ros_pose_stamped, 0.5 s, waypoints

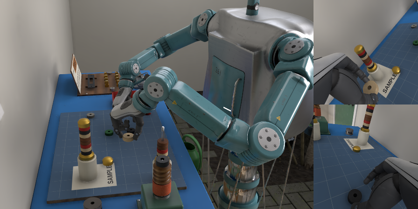R 422 -201 52, -19 38 -91, 90 45 0, 31, tips 15 15 124, 15 78 125, 6 43 74. L 531 136 200, -11 -16 -98, -81 59 0, 15, tips 15 -25 124, 15 -66 125, 7 -44 64. Base. Camera 784 953 696, -35 -84 -42, -93 38 1
right_pose: {position: {x: 0.4218, y: -0.2015, z: 0.0524}, orientation: {x: -0.514, y: -0.830, z: -0.114, w: 0.185}}
right_gripper: {position: 0.0307}
right_thumb: {thumb_x: 0.0151, thumb_y: 0.0152, thumb_z: 0.1241}
right_index: {index_x: 0.0152, index_y: 0.0784, index_z: 0.1252}
right_middle: {middle_x: 0.0062, middle_y: 0.0435, middle_z: 0.0738}
left_pose: {position: {x: 0.5307, y: 0.1359, z: 0.2005}, orientation: {x: 0.451, y: -0.887, z: 0.047, w: 0.088}}
left_gripper: {position: 0.0151}
left_thumb: {thumb_x: 0.0151, thumb_y: -0.0248, thumb_z: 0.1239}
left_index: {index_x: 0.0152, index_y: -0.0663, index_z: 0.1252}
left_middle: {middle_x: 0.0066, middle_y: -0.0435, middle_z: 0.0643}
base: {forward: 0.0000, left: 0.0000, turn_left: 0.000}

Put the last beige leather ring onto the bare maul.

right_pose: {position: {x: 0.4218, y: -0.2016, z: 0.0522}, orientation: {x: -0.514, y: -0.830, z: -0.114, w: 0.184}}
right_gripper: {position: 0.0304}
right_thumb: {thumb_x: 0.0152, thumb_y: 0.0151, thumb_z: 0.1241}
right_index: {index_x: 0.0152, index_y: 0.0783, index_z: 0.1252}
right_middle: {middle_x: 0.0062, middle_y: 0.0435, middle_z: 0.0739}
left_pose: {position: {x: 0.4495, y: 0.1529, z: 0.2306}, orientation: {x: 0.319, y: -0.942, z: 0.035, w: 0.099}}
left_gripper: {position: 0.0001}
left_thumb: {thumb_x: 0.0161, thumb_y: -0.0395, thumb_z: 0.1205}
left_index: {index_x: 0.0173, index_y: -0.0514, index_z: 0.1211}
left_middle: {middle_x: 0.0066, middle_y: -0.0445, middle_z: 0.0633}
